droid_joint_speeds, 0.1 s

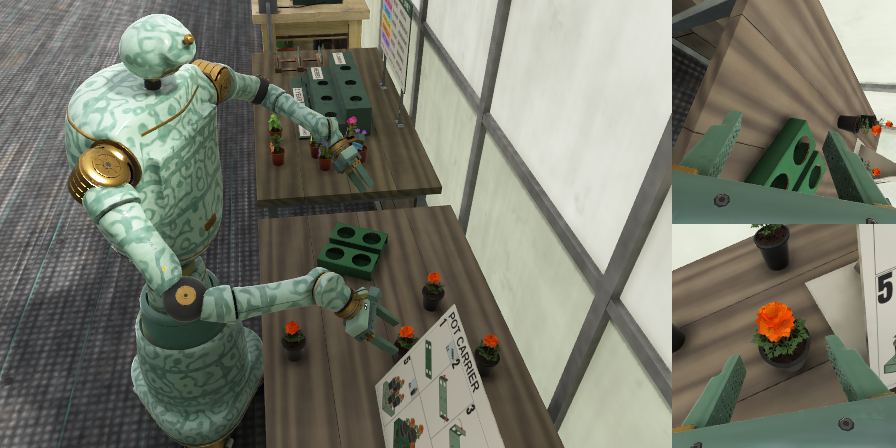R joints 57 26 -61 70 40 -51 -129, 695 -172 890, 74 15 -65, 20 -98 0, 73. L joints -2 63 -11 113 65 -39 -97, 484 350 910, 71 -31 -63, 40 -56 73, 74. Torso joints 353. Base. Camera 831 -1030 1919, -24 74 -63, 95 31 1

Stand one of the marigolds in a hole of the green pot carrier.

[0.14, -0.34, -0.12, -0.80, 0.04, 0.50, -0.37, 0.35, 0.01, 0.00, 0.00, 0.00, 0.00, 0.00, 0.00, 0.33, 0.000, 0.000, 0.000, 0.00]
